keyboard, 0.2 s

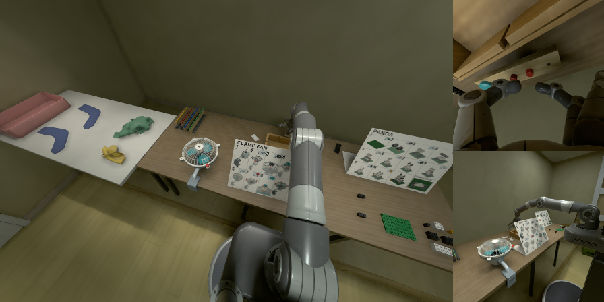R 510 798 781, 33 91 26, -61 0 79, 24, tips 0 -25 158, 30 125 157, 0 23 160, -30 124 157. Base. Camera 851, 0 79 61, 100 0 0

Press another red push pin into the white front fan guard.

> x1
